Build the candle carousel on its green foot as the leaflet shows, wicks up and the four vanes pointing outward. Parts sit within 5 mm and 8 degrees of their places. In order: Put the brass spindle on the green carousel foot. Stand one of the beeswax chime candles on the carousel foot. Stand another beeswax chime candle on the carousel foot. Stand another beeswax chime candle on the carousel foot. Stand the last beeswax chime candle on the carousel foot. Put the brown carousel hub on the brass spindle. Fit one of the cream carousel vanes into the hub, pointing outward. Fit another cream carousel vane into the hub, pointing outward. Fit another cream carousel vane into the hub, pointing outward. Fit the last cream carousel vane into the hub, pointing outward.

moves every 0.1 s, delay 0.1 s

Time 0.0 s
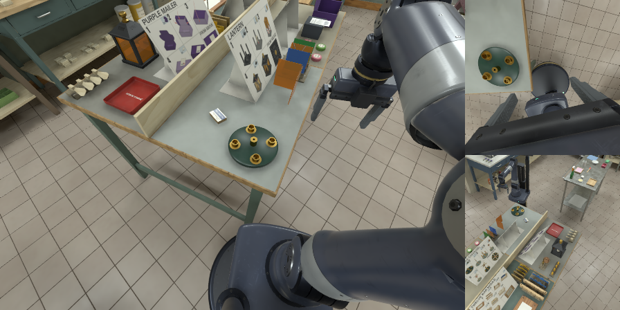C557 R570590335501600499598499478110e545521254

hold
R500498500
R500492500e500492500
R500485499e500484500
R501480499e500480500
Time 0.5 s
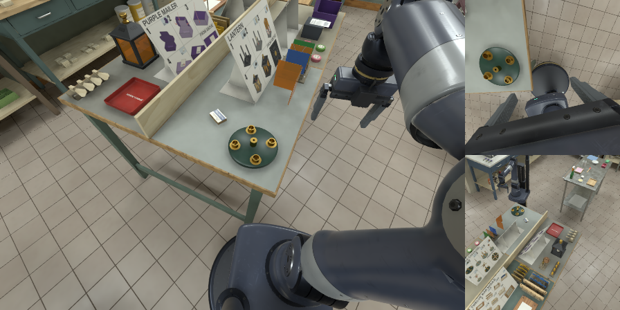C557 R570589335501600499598499478110e545521254

R501475500e500479500
R500475500e500479500
R500477500e500480500
R500478500e500480500
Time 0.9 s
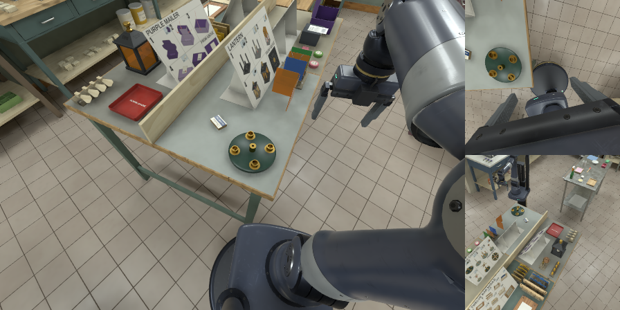C557 R570588335501600499598499478110e545521253

R501480500e500480500
R501482499e500480500
R500482499e500480500
R500480500e500479500
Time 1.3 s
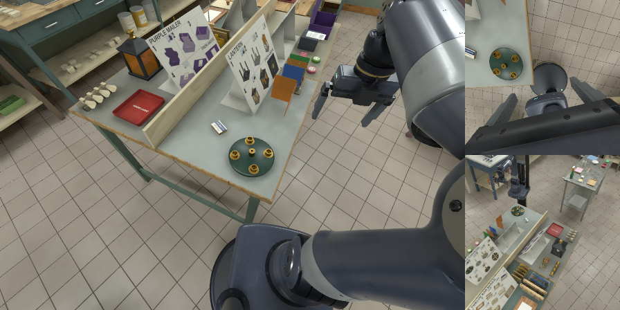C557 R570588335501600499598499478110e545521253

R500479500e500479500
R501482500e500480500
R501489499e500483500
hold
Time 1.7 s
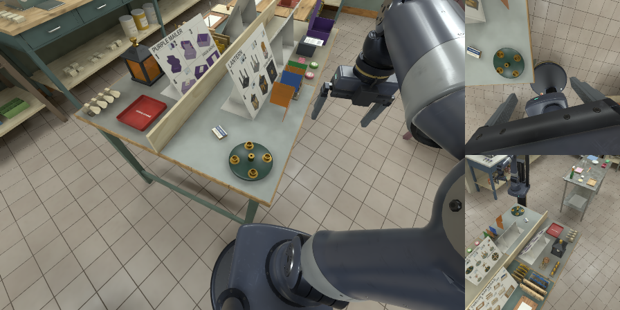C557 R570590335501600499598499478110e545521254

R500499500
hold
hold
hold
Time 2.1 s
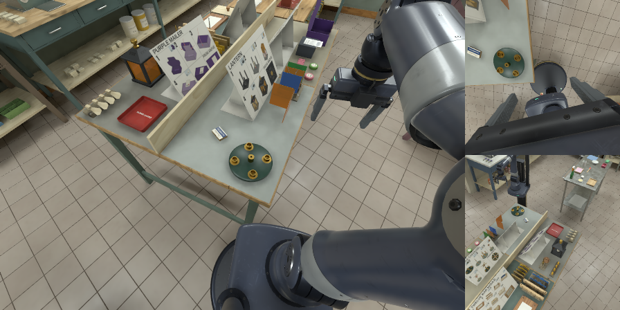C557 R570590335501600499598499478110e546521254

R502499511500500500460
R504501524500499500460
R505510538500498500460
R506520548501497500460
R507526552501497500460
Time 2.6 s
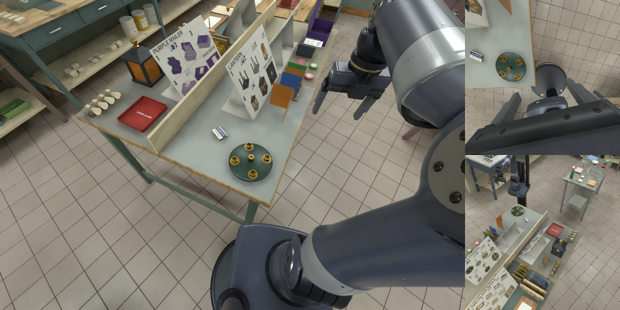C557 R572593348501600499598499480085e550523269

R507527551501497501460
R506528551501497501460
R506529550501497500500
R506525543501497500500
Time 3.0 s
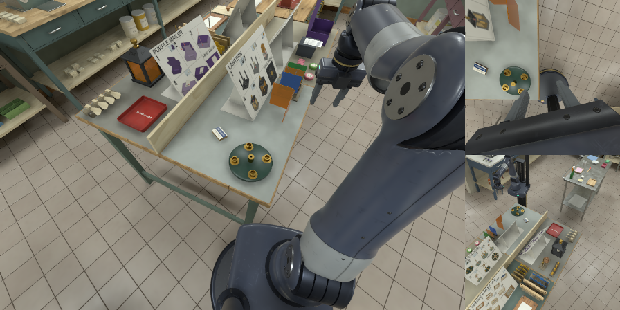C557 R574606370500600499599500485049e555530292

R505521537
R504514526
R503509517
R501504507
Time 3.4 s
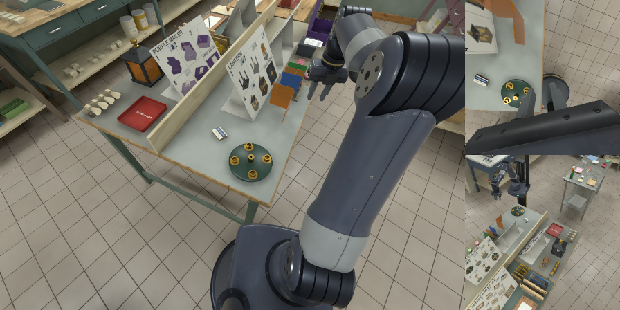C557 R576614385500600500599500487032e557537304

hold
hold
hold
R501499499
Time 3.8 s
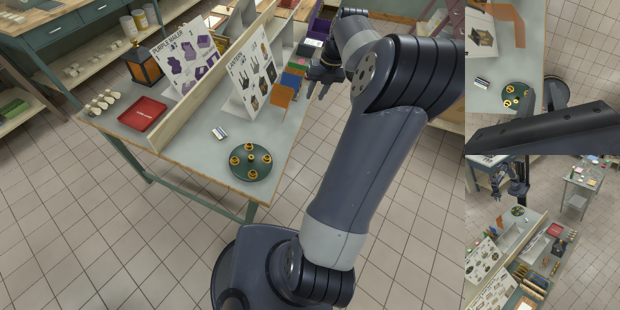C557 R576615386500600500599500487032e557537305

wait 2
B500503500
B500507499
B500510499
B501513498
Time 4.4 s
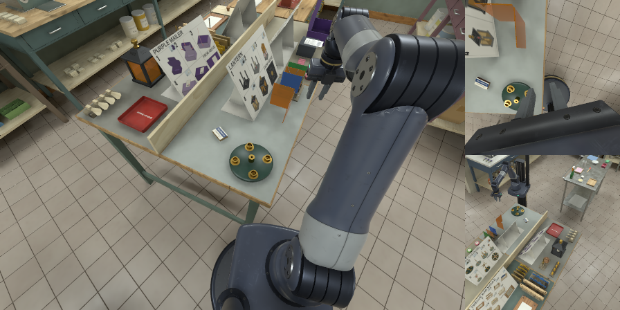C557 R576615386500600500599500487032e557537305

B501517498
B500521498
B500524497
B501526497
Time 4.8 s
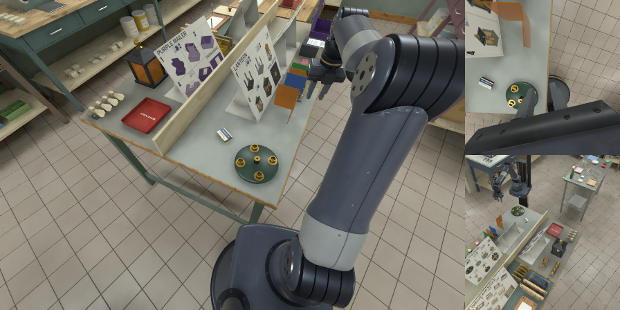C557 R576615386500600500599500487032e556537305

B501529497
B501534496
B501536495
B502539495
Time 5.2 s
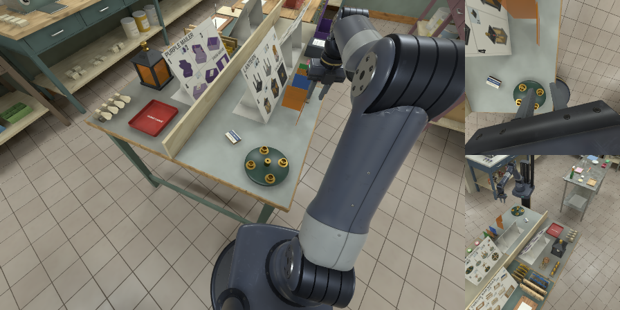C557 R576615386500600500599500487032e555537305

B502542495
B501545495
B501547494
B502549494
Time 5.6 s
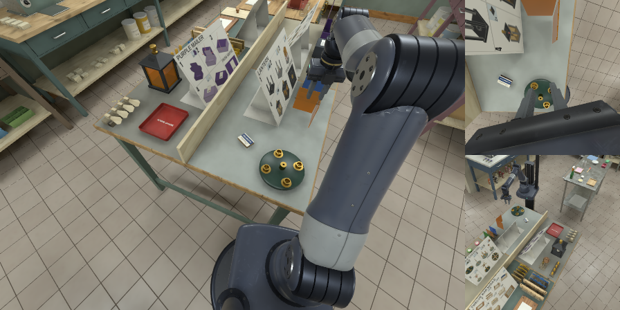C557 R576615386500600500599500487032e555537305

B502553494
B502555494
B502557493
B502560493
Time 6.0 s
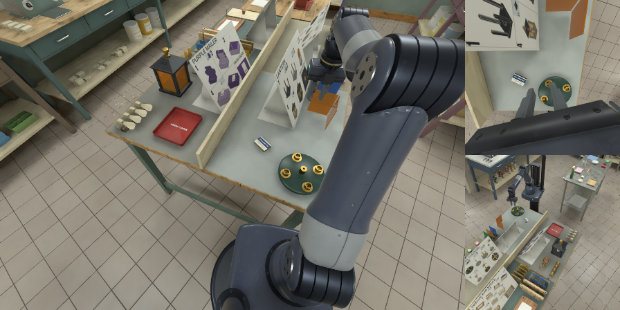C557 R576615386500600500599500487032e554537305

B502562492
B502563492
B503565492
R499499499 B503566493
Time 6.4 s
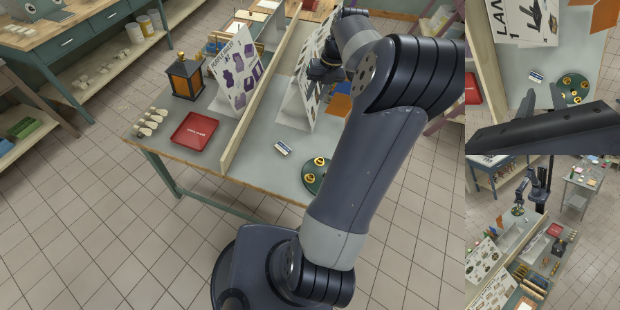C557 R576615386500600500599500487032e554537306

B502568492
B502571491
B502572491
B503572492
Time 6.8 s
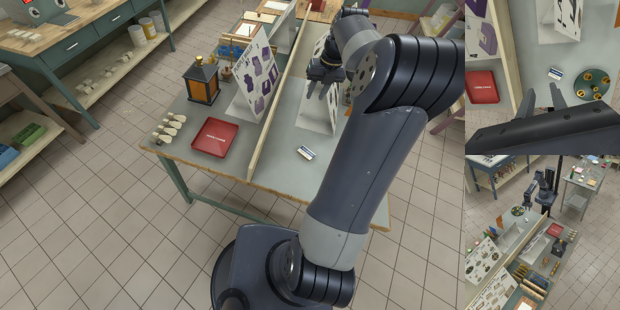C557 R576615386500600500599500487032e554537306

B503573492
B503573491
B503574491
B503574491
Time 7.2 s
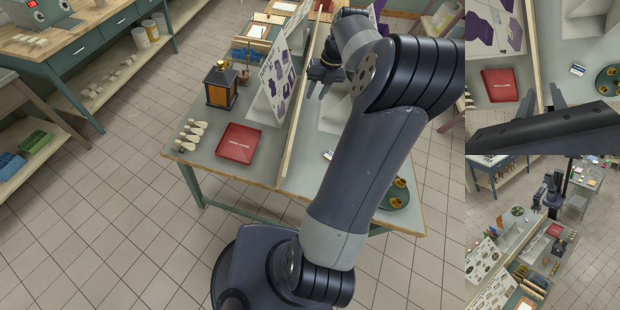C557 R576615386500600500599500487032e554537306

B502575491
B502575491
B503574491
B503575491
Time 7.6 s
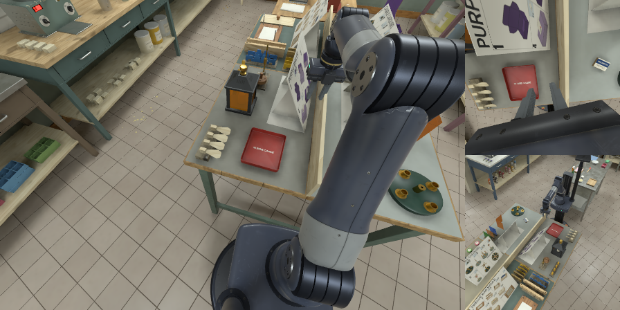C557 R576615386500600500599500487032e554537306

B503575491
B503573491
B503574491
B502573492
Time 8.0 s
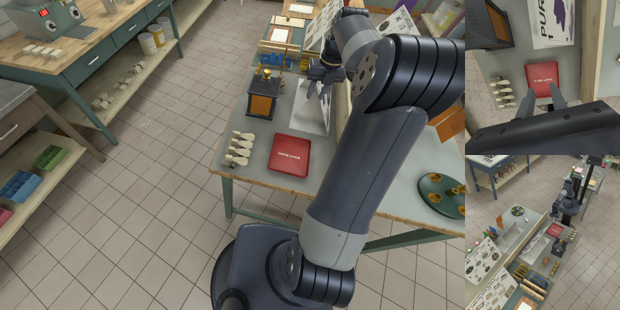C557 R576615386500600500599500487032e554537305

B502572492
B503571491
B503569491
B502569492
